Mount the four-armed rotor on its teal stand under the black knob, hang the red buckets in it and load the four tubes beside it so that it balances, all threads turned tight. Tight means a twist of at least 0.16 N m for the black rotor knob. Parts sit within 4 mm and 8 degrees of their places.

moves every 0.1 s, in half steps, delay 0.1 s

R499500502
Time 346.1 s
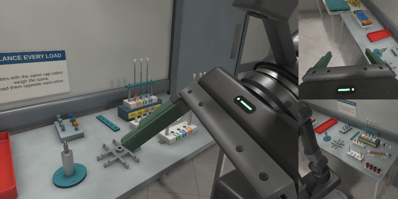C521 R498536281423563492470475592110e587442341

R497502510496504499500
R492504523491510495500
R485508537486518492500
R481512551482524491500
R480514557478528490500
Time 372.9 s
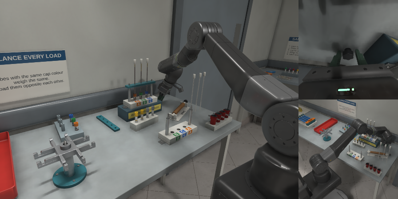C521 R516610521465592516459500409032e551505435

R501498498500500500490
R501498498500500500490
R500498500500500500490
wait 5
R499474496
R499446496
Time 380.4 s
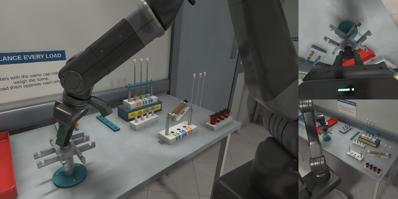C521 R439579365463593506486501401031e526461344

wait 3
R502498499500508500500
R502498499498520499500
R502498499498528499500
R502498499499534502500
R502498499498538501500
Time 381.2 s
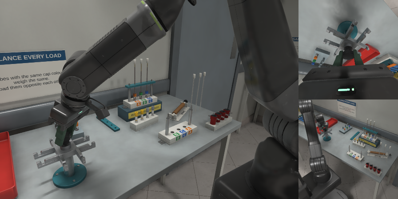C521 R439579365464593512471501404031e526461343

R502498499498538499500
R502498499498536499500
R502498499498532501500
R502498499498526501500
R502498499498520499515
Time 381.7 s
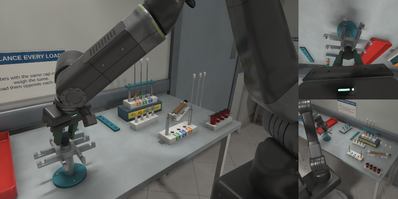C521 R440579366470592523440501420031e524462340

R502498499498512501500
hold
hold
R502498501499500498500
R502500501491500489500
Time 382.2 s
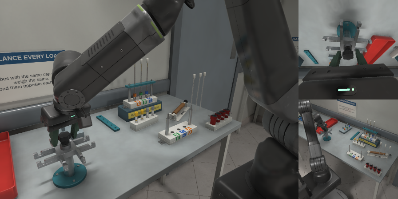C521 R440579365471593524436500423046e524463340

R504502499483500479500
R504500499478500475500
R503500497476500474500
R505498497476500474500
R505498497480500476500
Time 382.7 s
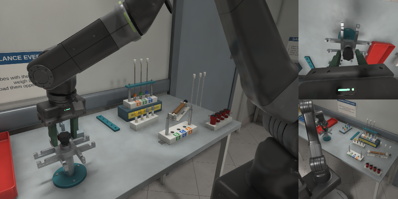C521 R440579365490599507436499423046e520466343

R504498499488500484500
hold
hold
hold
hold
R502498501500476500500
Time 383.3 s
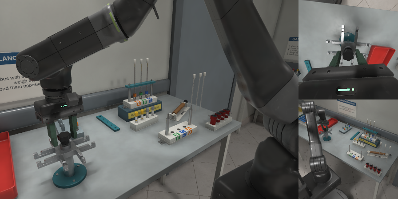C521 R441579365500600500436500423046e516469346

R502498499500450500500
R502498499500424500500
R502498501502406501500
R502498501501398502500
R502498499501396502500
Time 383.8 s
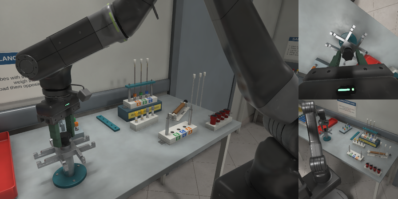C521 R440579365500600500493500400046e516469346

R502498501502396501500
R502498501502396501500
R502498501502396501500
R502498499502398501500
R502498499502398501500
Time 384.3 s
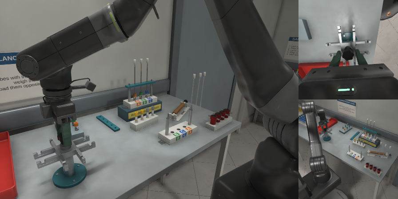C521 R440579365499600500572500430046e516469346

R502498501500396500500
R502498501500396500500
R502500501502396501500
R502498499502396501500
R502498499502400501500
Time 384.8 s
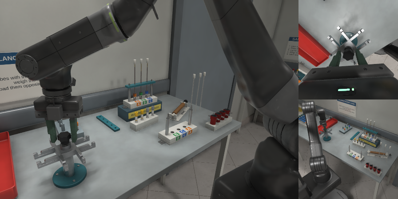C521 R440579365500600500598500519046e516469346

R502498501499416502500
R502498501499436502500
R502498501500464500500
hold
hold
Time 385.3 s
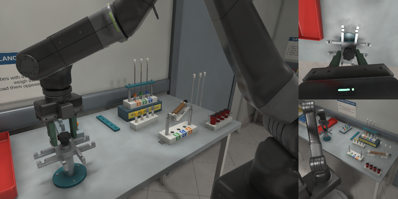C521 R440579365500600499565501576046e516469346

R504498499499500502477
hold
R502498501
hold
hold
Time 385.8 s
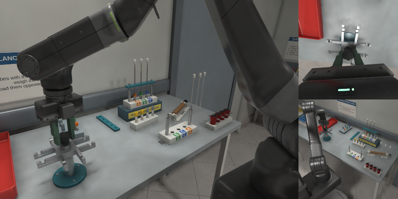C521 R441579365499600499564501577032e516469346

hold
R500498500500526500500
R500498500500554500500
R500498500500582500500
R500498500498600499500
R502498501498610499500
